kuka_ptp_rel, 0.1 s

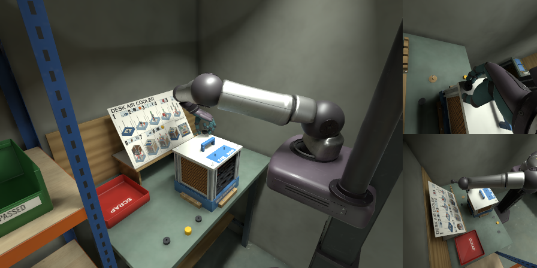R joints -33 77 -67 71 -147 -81 -75, 571 -89 251, -1 2 -100, -63 -77 -1, 35, tips 15 22 124, 23 72 125, 6 72 125, -10 40 66, -21 39 60. Torso joints 921. Base. Camera -22 684 735, 55 -70 -46, -78 -62 1

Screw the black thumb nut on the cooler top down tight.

PTP_REL {A1 -2.26, A2 -1.57, A3 0.34, A4 5.37, A5 2.05, A6 9.38, A7 -11.48}
GRIP(35.0)
